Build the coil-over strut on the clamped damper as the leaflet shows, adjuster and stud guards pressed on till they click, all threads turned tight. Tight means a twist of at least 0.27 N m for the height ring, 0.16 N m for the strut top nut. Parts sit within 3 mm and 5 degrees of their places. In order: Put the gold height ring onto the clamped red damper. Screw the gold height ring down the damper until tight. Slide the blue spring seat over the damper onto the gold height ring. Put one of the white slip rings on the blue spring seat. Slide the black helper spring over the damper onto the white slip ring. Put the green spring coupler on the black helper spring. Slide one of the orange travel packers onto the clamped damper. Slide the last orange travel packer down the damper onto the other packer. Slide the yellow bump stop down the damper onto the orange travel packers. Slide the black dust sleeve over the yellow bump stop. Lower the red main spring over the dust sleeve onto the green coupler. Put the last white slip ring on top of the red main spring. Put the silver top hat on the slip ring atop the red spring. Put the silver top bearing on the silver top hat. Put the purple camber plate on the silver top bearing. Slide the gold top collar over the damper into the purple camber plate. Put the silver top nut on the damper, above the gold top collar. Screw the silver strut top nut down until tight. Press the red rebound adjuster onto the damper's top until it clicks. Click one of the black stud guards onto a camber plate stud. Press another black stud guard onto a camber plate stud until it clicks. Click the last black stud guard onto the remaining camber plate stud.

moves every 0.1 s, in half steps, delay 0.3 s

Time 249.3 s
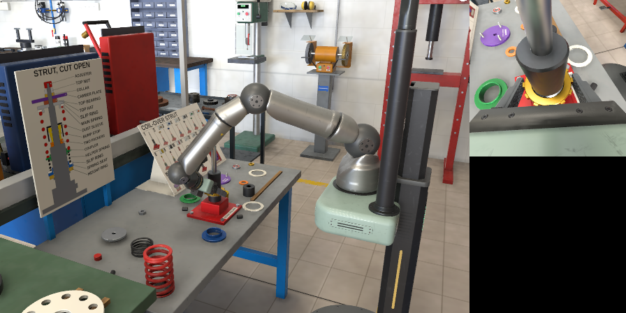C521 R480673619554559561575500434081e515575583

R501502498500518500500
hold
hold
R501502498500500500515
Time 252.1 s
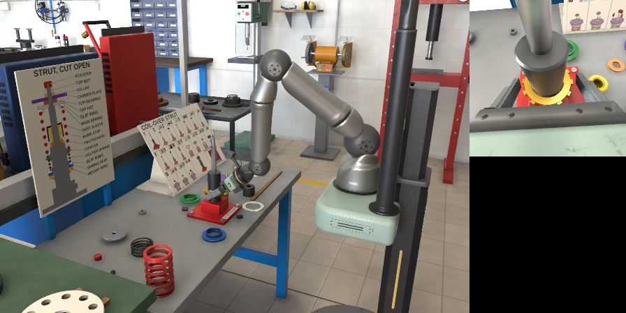C521 R476673619424559528534499594096e530550587

R497498495499422502500e513516576
R499498497499422502500e496526545
R499498497499414502500e474542517
R499498496499404502500
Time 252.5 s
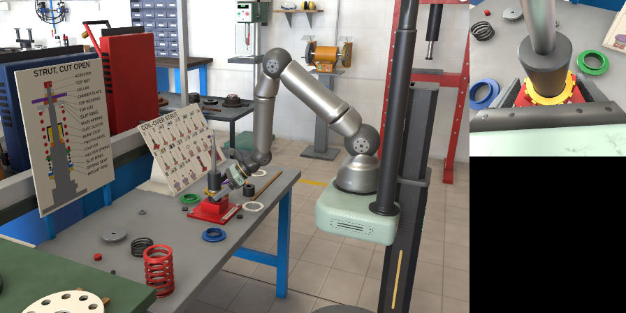C521 R476673617421559482478500597096e533550607

R504500495500396500500e462566519
R509502499500396500500
R508502496500398500500
R508500501500402500500
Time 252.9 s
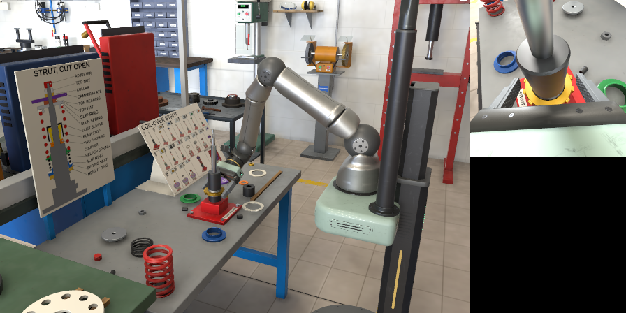C521 R476673616450559436421500561096e530558614

R506500500500412500500
R504502499500428500500
R504502499500446500500
R502500501500462500460
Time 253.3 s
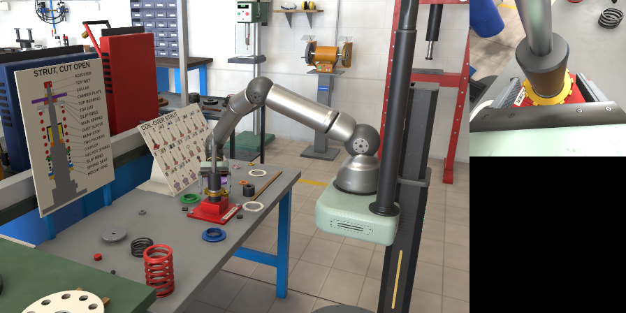C521 R479673616515559421402500481096e519579615

R500500500498478499460
R500500500498492499460
R501500498499500502490
R501500498499502502490
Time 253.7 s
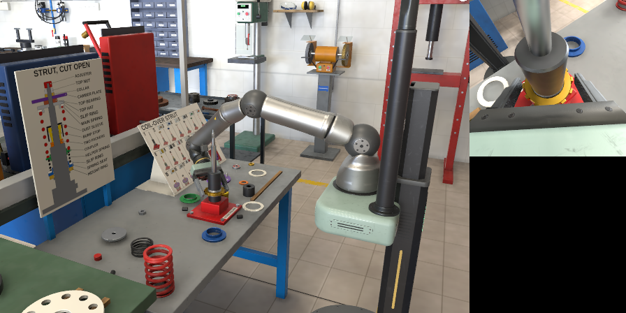C521 R479673616540559429413501452081e515587613

R499500497500510500490
R499500497499526502500
R497502497499544502500
R497502497499560502500
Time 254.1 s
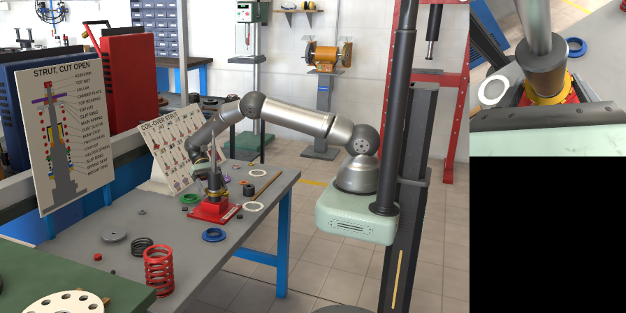C521 R479673616539559429412501452081e515587613

R494502498499572502500
R494502498499580502500
R494502498499584502500
R494502500499584502500
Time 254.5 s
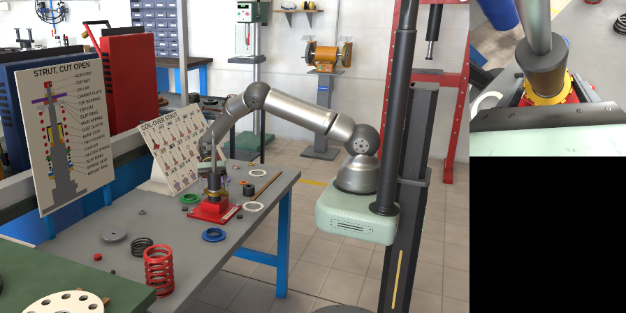C521 R478673616510559420401500489081e519579615

R494500500501584503500e532440487
R494500500502584501500
R493500502502582501500
R493500502502582501500e516460465
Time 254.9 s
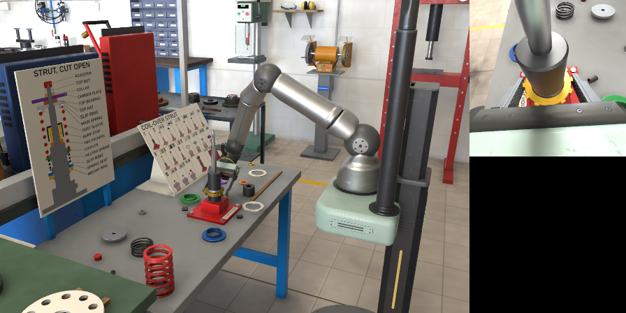C521 R477673616459558430414500551081e527564616

R495500503502580501500
R495500503500578500500e495480433
R497502503501576498500e486490407
R497502503501574498500
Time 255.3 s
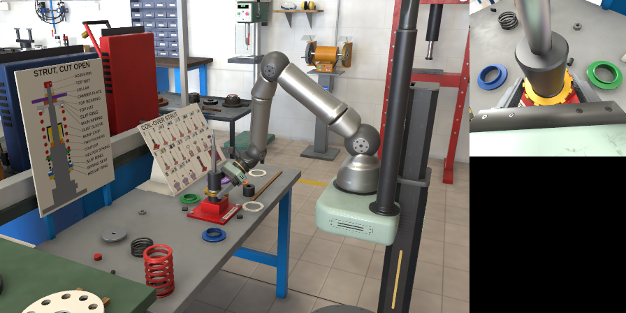C521 R476673617425558470463500593081e532554611

R499502504501572498500
R499502504501570498500
R501502504503570499500
R501502504503566499500
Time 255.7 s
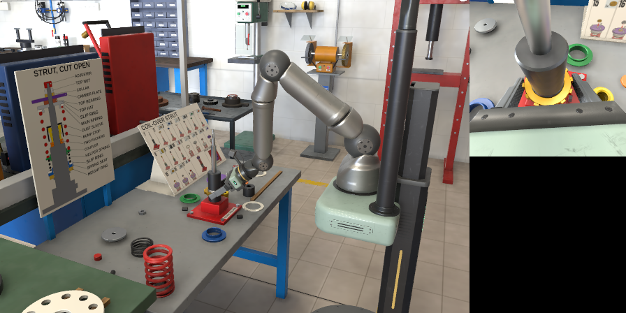C521 R476673618421559518522500598081e530551593

R501500503501560498500
R503500503501556498500
R501500503503554499500
R501500503502554501500e490518480
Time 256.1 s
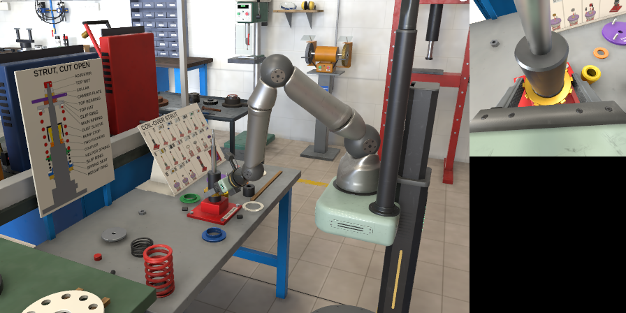C521 R477673619444559558572501569081e530552567

R502500501502552501500e481512534
R501500503500560500500e472518558
R503500503500574500500
R504500501500580500500
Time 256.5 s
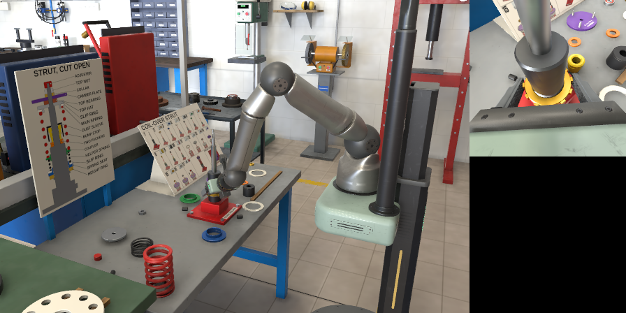C521 R477673620469558575593501538081e529556560

R504500499500576500500
R505502497500566500500
R503502497500554500500
R503500499500546500500
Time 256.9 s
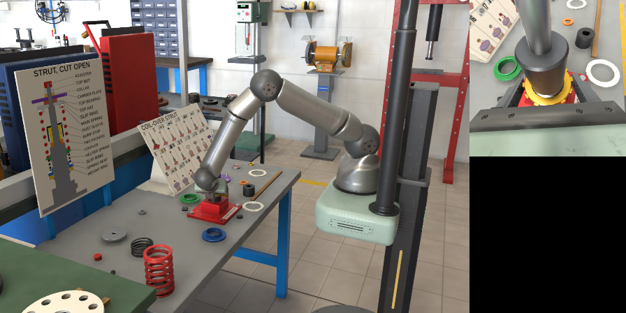C521 R479673620519559579597500476081e520565573

R504500499500546500500
R504500499500544500500
R504502499500544500500
R504502499500544500500e484540548
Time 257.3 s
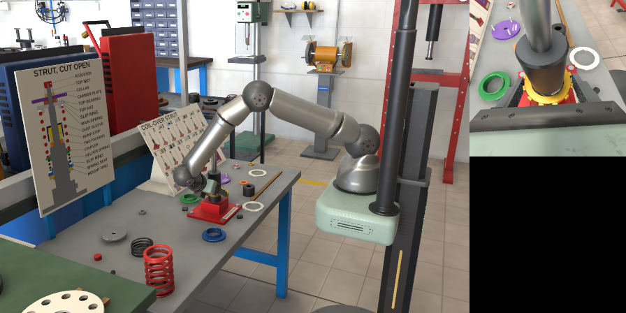C521 R479673619545559568584500445081e516574578

R503502497500544500500
R506502500500540500500e491534554
R508500502500538500500
R506500500500528500500
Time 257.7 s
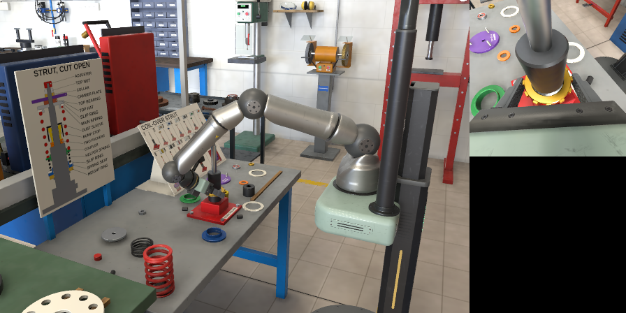C521 R479673619560559554567500426082e513580584

R503500499500512500500
hold
hold
R501502498500506500513
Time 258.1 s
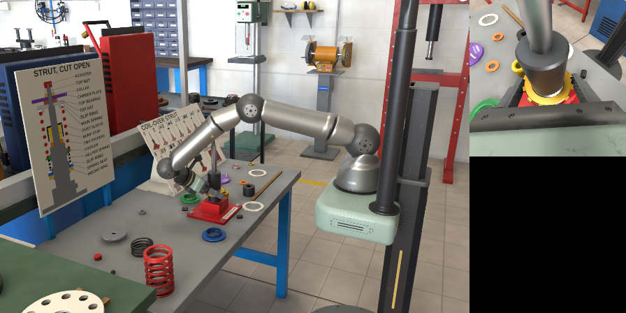C521 R480673619570559541551500414081e512585592

hold
R500500500
hold
R500500500500498500500
R499500502500484500500
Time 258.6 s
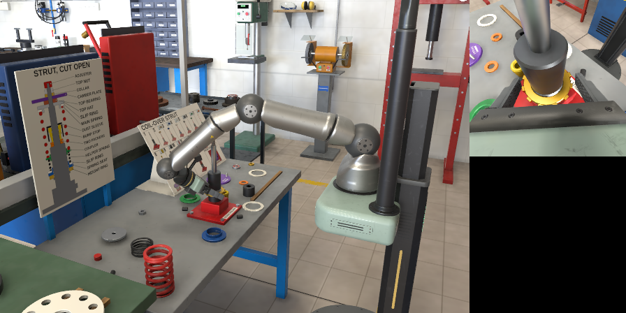C521 R480674618570558540550500413093e511586592

R499500502500468500500
R497500501499452502500
R497500503500440500500
R497498501500438500500
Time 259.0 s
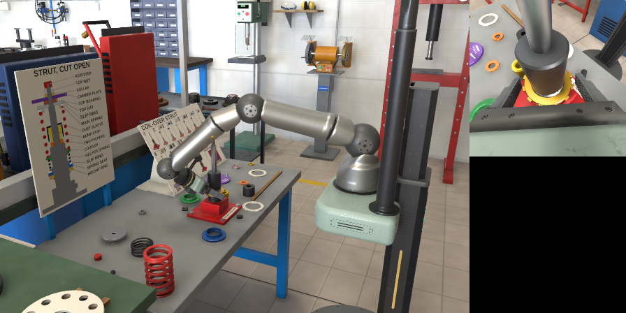C521 R480674619568558544554500416093e512585592

R496500501500444500500
R496500501500458500500
R498500499499472502500
hold
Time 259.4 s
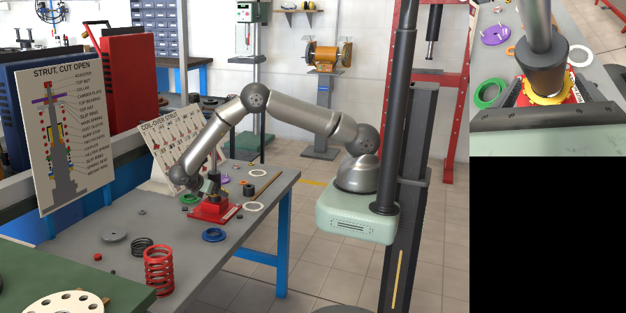C521 R479674619545559568584500445093e515574585

R500500500500498500500
hold
hold
R488494471
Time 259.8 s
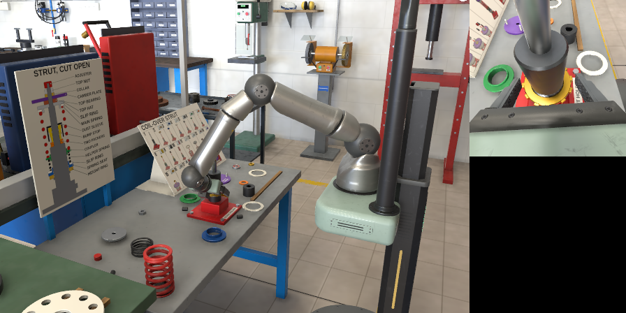C521 R479673620528559576594500466093e518568582

R479490443500498500500
R476492431500486500500
R480496439497474501500
R484500446496462501500
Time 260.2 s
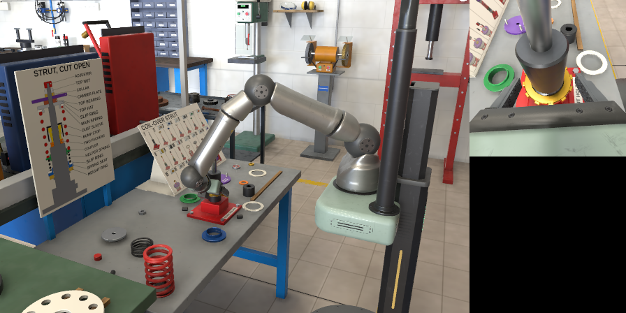C521 R478673617528559576594500465093e518568581

R489504456496452501500
R493508462494450500500
R496508461494450500500e526466473
R498508461496450501500
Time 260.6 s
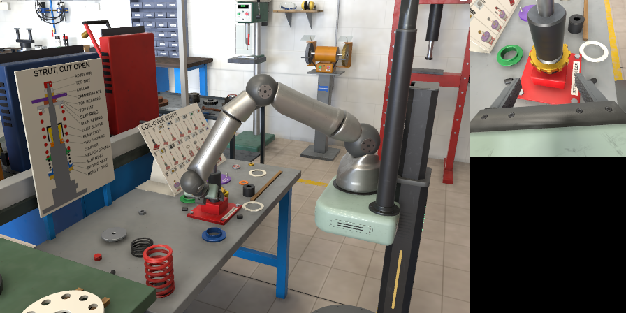C521 R473672602509561579599500489093e521564572

R500510460496450499500
R504512461494450498500
R507512460494452498500
R509514459494452498500
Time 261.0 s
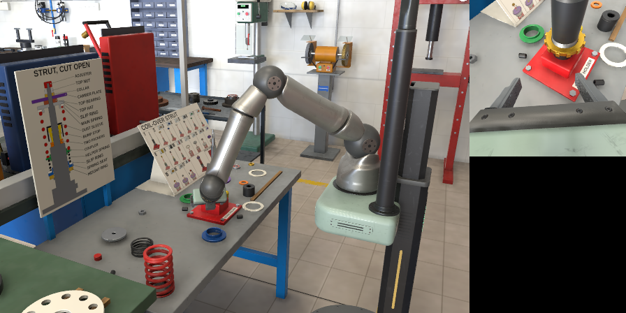C521 R472674594479563574596500528093e526557567

R511514461495450496508
R512514462495450496500
R513516460497450497500
R514516458497450495500
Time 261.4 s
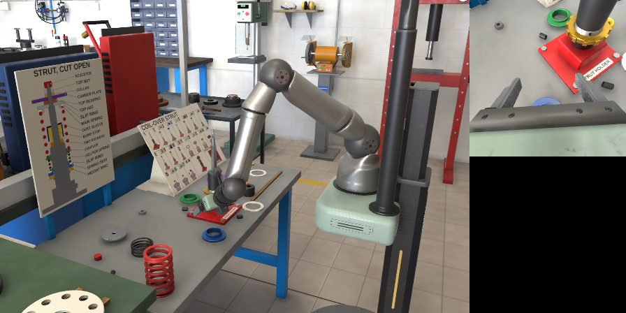C521 R474677586457566561582500558093e529554565

R512514462497454495500
R507508477497472497500
R502504492498490499500
hold
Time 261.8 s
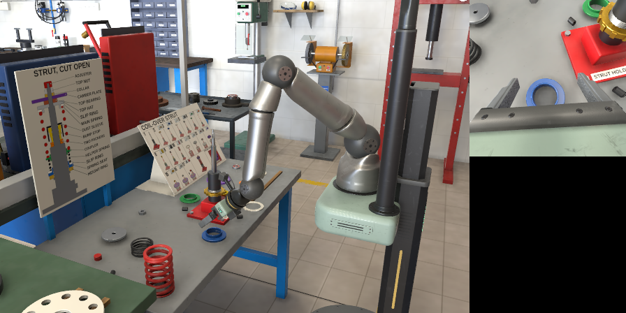C521 R477680577439570539553500584101e531551565

hold
R498526499
R498550499
R498550499
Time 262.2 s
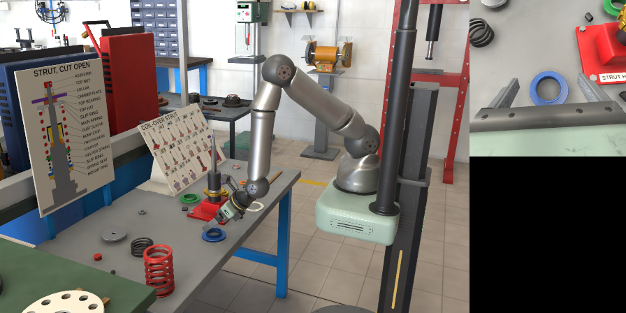C521 R478681574436571530542500591101e531551567

R500536500
R500520500
R500510500
hold
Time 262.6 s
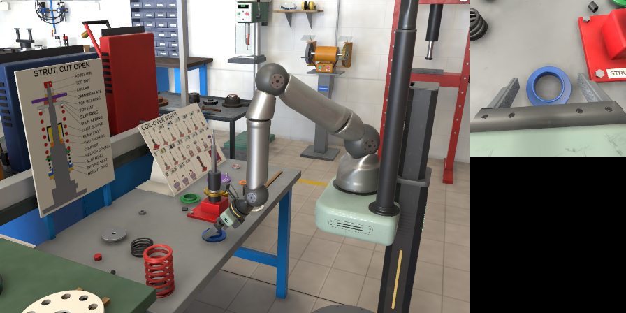C521 R478690574436571530542500591101e524560566

hold
R500500500500500500460
R500500500500500500460
R500500500500500500460
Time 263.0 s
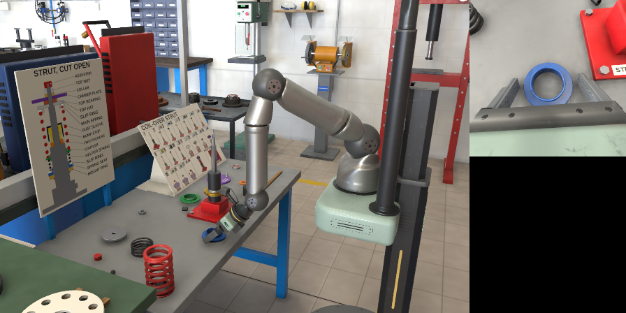C521 R477692574436571530542500591101e524561566

R500500500500500500490
R500496500500500500490
R500476500500500500490
R501452503
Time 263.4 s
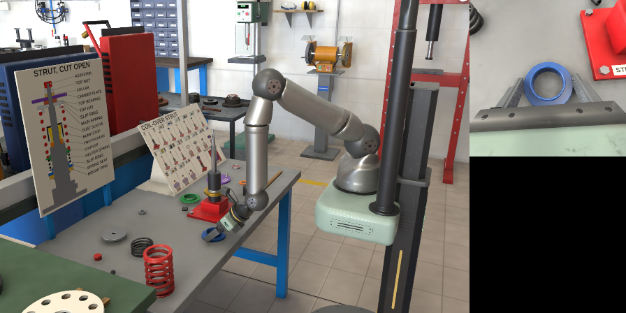C521 R477692574436571530542500591082e524561566

R499430508500504500500
R499414515500506500500
R499404521500506500500
R499402527500508500500
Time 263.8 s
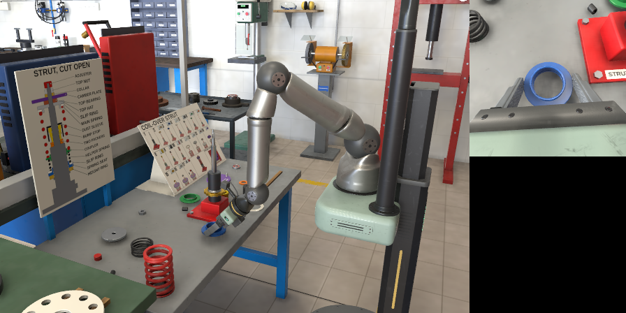C521 R478685574436571530543500590082e527556567

R499402529500510500500
R499404529502510501500
R499404529502508501500
R499402529500510500500
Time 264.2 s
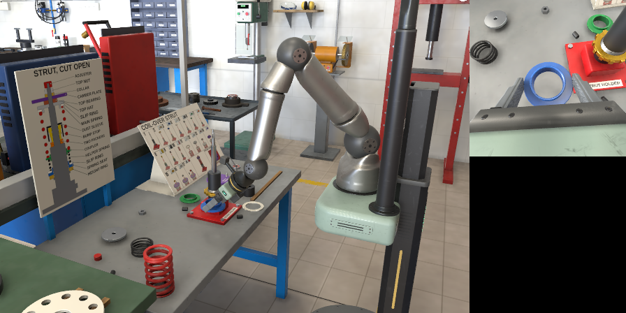C521 R477664579438571533548501588082e542539569

R499402529500510500500
R499404527500508500500
R499404529500508500500
R498402531500510500500
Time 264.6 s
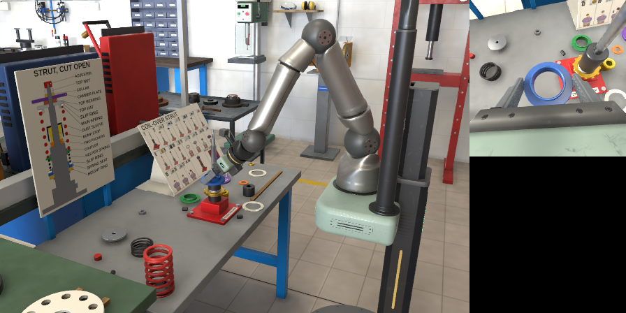C521 R477642586440571538554501584082e560527573

R498402531503510499500
R500406534503510499500
R501414549500514500500
R500426565500516500500
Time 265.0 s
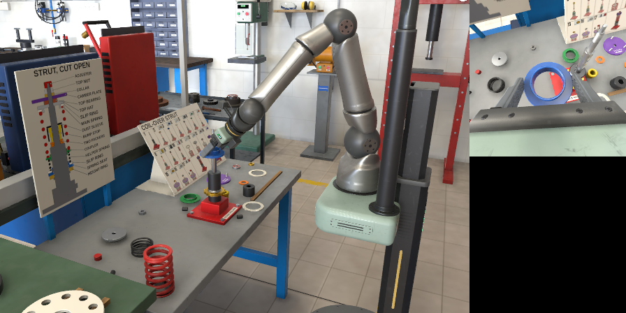C521 R477620592443571542560501580082e576520578

R500454578500516500500
R500480584502512501500
R499496573502506501500
R499502554
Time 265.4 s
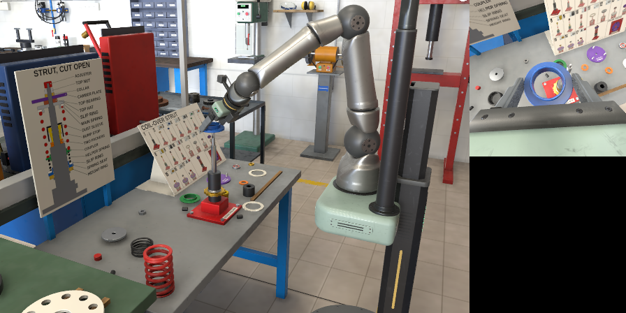C521 R477602604448571548568500574082e586517582

R499502529
hold
hold
hold
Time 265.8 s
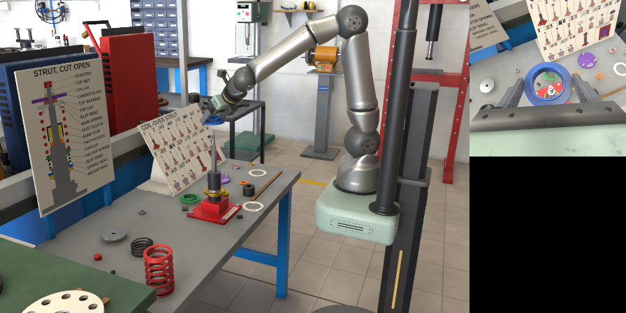C521 R477602619450571550571500571082e586517584

hold
hold
hold
R501500498
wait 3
R500526500
R500556500
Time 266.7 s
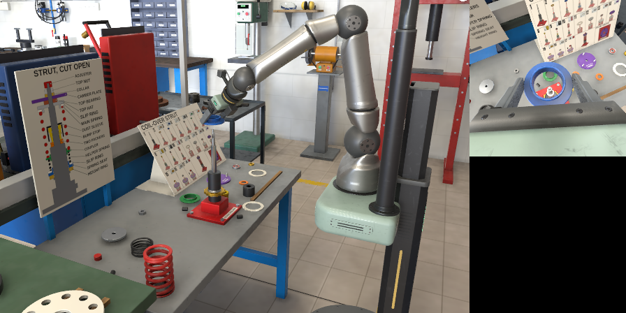C521 R477602619450571550571500571082e586517584

R498580499
R500594500
R502602501
R503604499
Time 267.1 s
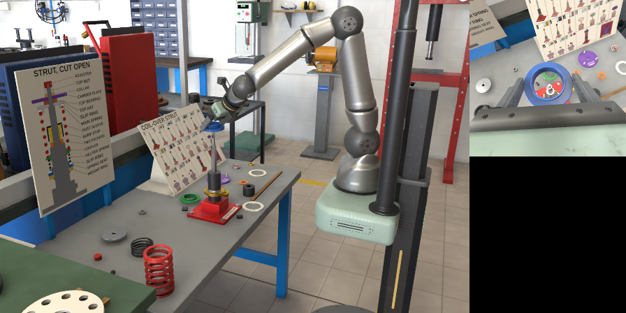C521 R477613619450571550571500571082e579519583

R501602498
R500594500
R500574500
R503554499
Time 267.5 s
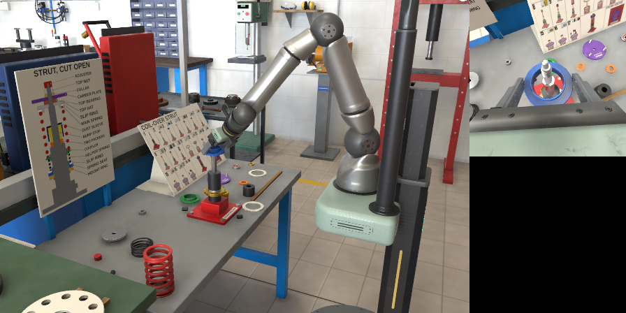C521 R477636619450570550571500571082e563525581

R502538501
R500530500
R500536500
R499550497
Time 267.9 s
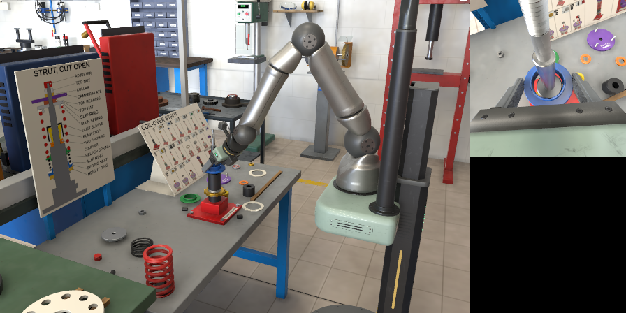C521 R477649619450571550571500571082e554529581

R499562497
R501566498
R501554498
R501536498
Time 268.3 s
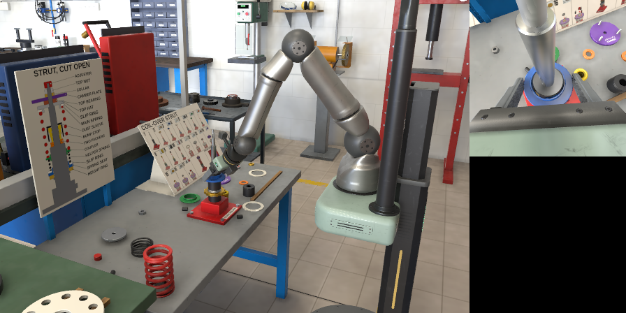C521 R477660619450570550571500571082e544537583

R501518498
hold
hold
R501502498498500499513
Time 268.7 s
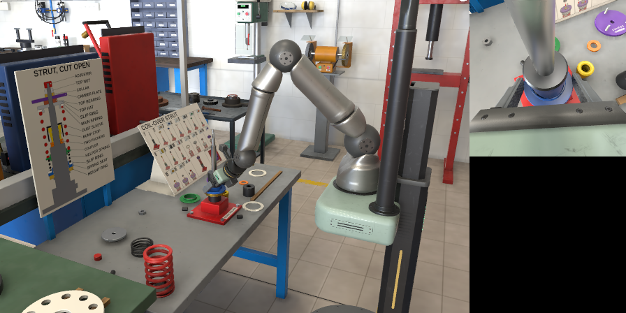C521 R477669619450570551571500571082e537542584

hold
R499500502
hold
R509492490
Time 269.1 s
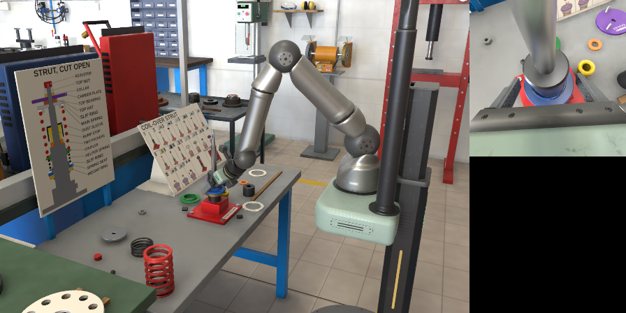C521 R477669618450571550571500571095e537542584

R529482470
R545472452
R559466442500498500500
R566468465500496500500
R568480512500494500500
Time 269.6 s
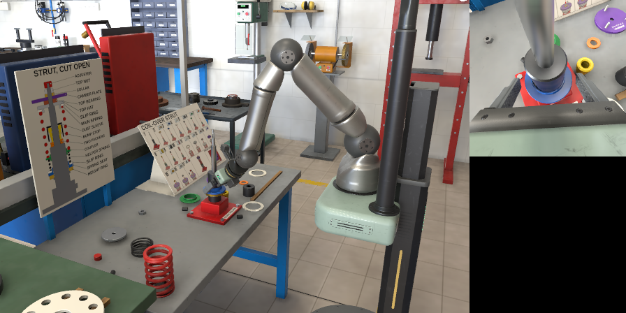C521 R481666614450571550571500571095e542538581

R555498558
R535512585500502500500
R523520598500504500500
R519520603500504500500
